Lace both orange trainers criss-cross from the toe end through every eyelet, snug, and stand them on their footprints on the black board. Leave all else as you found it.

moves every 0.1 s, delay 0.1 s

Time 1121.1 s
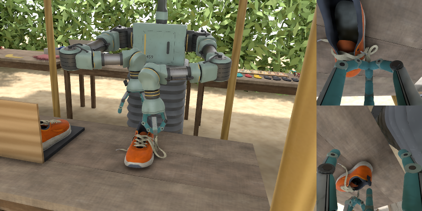C518 R479601539505600494598496518142t500418647i571541647m429541647e406543536 L501608491513599495585492551000t500506634i507495634m495496633e561542510

hold
hold
hold
L500500501
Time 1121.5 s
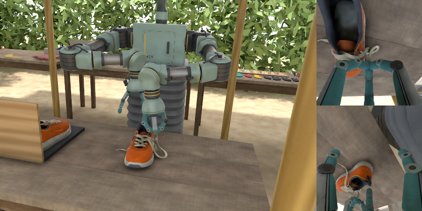C518 R479601539505600494598496518142t500418647i571541647m429541647e406543536 L500608491513599495585492552000t500506634i507495634m495496633e561542510

L499500502
L498501502
L498501502
L498501502
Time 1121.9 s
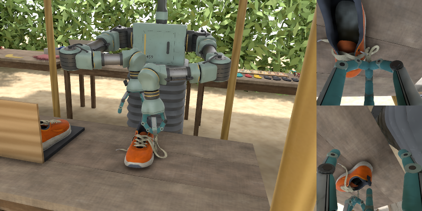C518 R479601539505600494598496518142t500418647i571541647m429541647e406543536 L500609491513599495585492552000t500506634i507495634m495496633e561542510

L497501502
L497501503
L497501503
L497501503
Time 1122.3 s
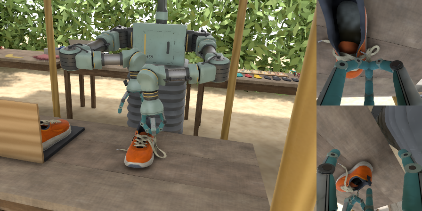C518 R479601539505600494598496518142t500418647i571541647m429541647e406543536 L499610492513599495585492552000t500506634i507495634m495496633e560543510

L497501502
L498500502
hold
hold
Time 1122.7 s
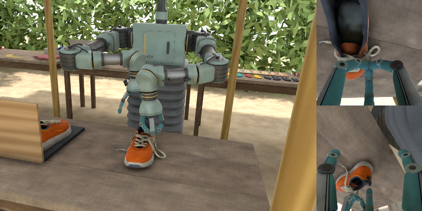C518 R479601539505600494598496518142t500418647i571541647m429541647e406543536 L498610492513599495585491552000t500506634i507495634m495496633e559543510

hold
R497505489497498497500 L500499501
R493512476494495494500
R489518465492492491500
R488520462491491490500
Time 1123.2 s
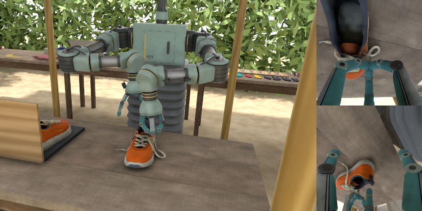C518 R478603534509599491597493522142t500418647i571541647m429541647e404546538 L498610492513599495585492552000t500506634i507495634m495496633e559543510

R488520462490491490500
R489521464490492491500 L500499501
R492524474e488533527 L500499501
R496528485496497497500e496529520 L500499502
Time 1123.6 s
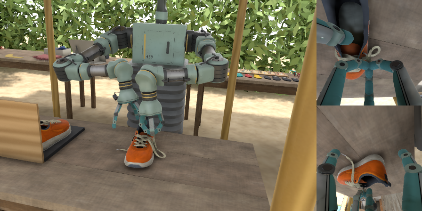C518 R473610521522596482593485533142t500418647i571541647m429541647e395558550 L498610492513599495585492552000t500506634i507495634m495496633e559543510

R499527496 L499499502
R501522500 L499500502499500501500
R501517501 L499500502
R501515501 L499500502498501502500
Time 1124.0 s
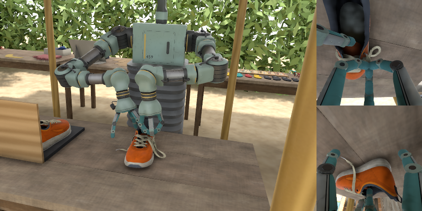C518 R473619519523595481593484534142t500418647i571541647m430542647e394566555 L497611492512599495585492552000t500506634i507495634m495496633e558544510

R501513501m498499499 L499500503496501504500
R501510500 L499500504493501507500
Rm497498499 L500499504489501510500
R501503500m496498499 L500498505485501512500
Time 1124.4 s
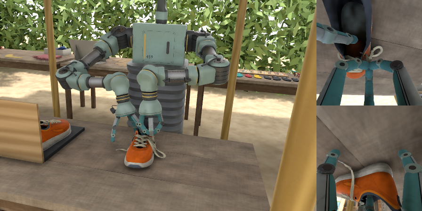C518 R473624519524595480592484535142t500418647i571541647m431542647e394569557 L496611493507599490586499551000t500506634i507495634m495496633e561545510

L501498505484502514500e530522510
Rm496498499 L501499505483502514500
L502499505484502514500
L502499505484501514500
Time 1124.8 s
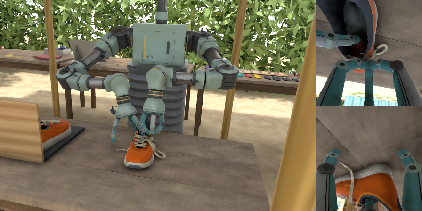C518 R473624519524595480592484535142t500418647i571541647m429541646e394570558 L496611494491596472585522547000t500506634i507495634m495496633e570551513

L502499505484501514500
L502500505484502514500
L503500505484502513500
L503500505485502513500
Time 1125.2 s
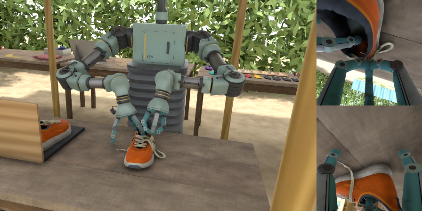C518 R473624519524595480592484535142t500418647i571541647m429541646e394570558 L496611495475586456581544540000t500506634i507495634m495496633e580559518

Rm497498500 L502499504489501509500
hold
hold
hold
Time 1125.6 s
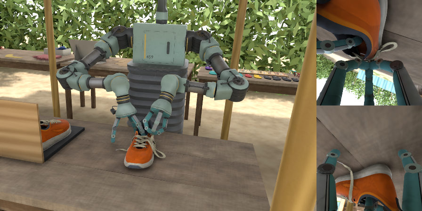C518 R473624519524595480592484535142t500418647i571541647m428541647e394570557 L496611495466578447576556533000t500506634i507495634m495496633e586566523

Rm499499500
hold
R500496500 L500499498
R500492500m499499499 L500499496
R499487499
R498485498500501500500m499499499
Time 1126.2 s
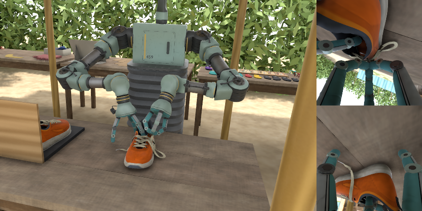C518 R473623518524595480592484535142t500418647i571541647m428541647e394569557 L496611495467578446576556533000t500506634i507495634m495496633e586566523

R497484498
R497485500
R498485506m500499501
R498483512501500501500m501500501
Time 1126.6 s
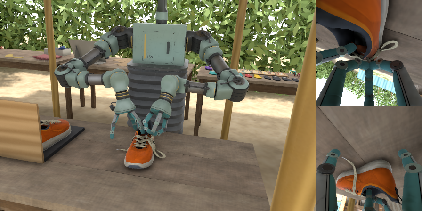C518 R472619518523595480593484534142t500418647i571541647m427540646e393566556 L496611494467578447576556533000t500506634i507495634m495496633e586566523

R498473517505500506500m502501501
R499464522509501511500 L500500502
R508462528511504513500 L499501503
R517467534510509511500 L499503503
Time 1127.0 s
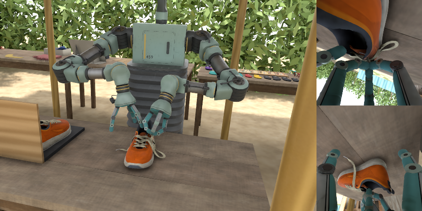C518 R471611522519597484594487533142t500418647i571541647m429541647e393559551 L496611494467578446576556533000t500506634i507495634m495496633e586566523

R521475538507510508500 L499503503
R519480536505509506500e529474474 L499502503
R512487526
R506492513 Lt500494496i492506494m506504495
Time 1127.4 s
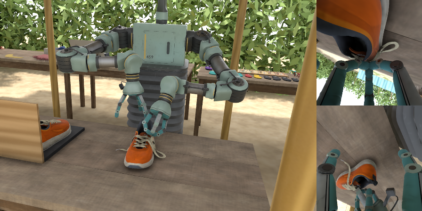C518 R477602534507599492597495523142t500418647i571541647m429541647e403545539 L496612494466577446576556533000t500506634i506495634m495496633e585567524

Lt500493495i491506493m507505494
Lt500492494i490507492m508505493
Li489507491m509506492
R500499501 Li490507492
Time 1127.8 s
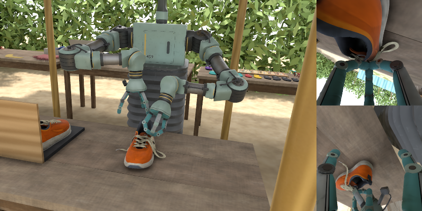C518 R478600537506600493598496521142t500418647i571541647m429541647e405543537 L496612495466577446576556533000t500506634i506495634m495496633e585567524

L500498501t500496496i494505494m505503495
L500497501t500503498i501500497m498499498
Lt500508500i506498499m493496500
Lt500508500i506497500m492496501
L501497501
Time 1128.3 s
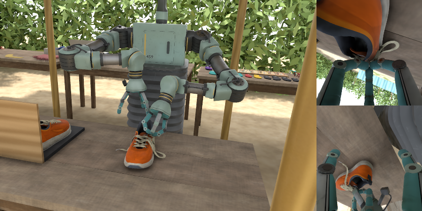C518 R478600537506600494598496521142t500418647i571541647m429541647e405543537 L496612495466578447576556533006t500512633i509495632m491495632e585567524

L502497501
L503495501m499499500
L505493502
L506490502
